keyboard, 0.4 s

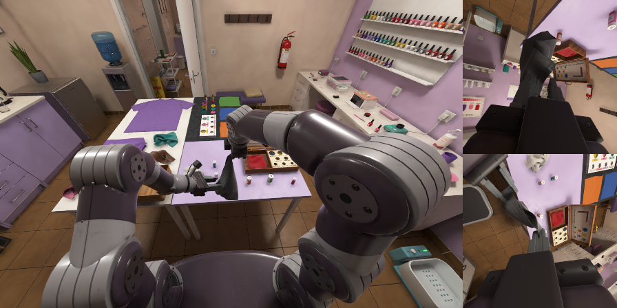R 20 419 420, -3 91 41, -6 -41 91, 2. L -68 584 397, 71 57 40, -50 1 87, 36. Base. Camera 1700, 0 71 71, 100 0 0

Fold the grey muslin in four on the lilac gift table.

R> x2 L> a6 f2 s3 z7
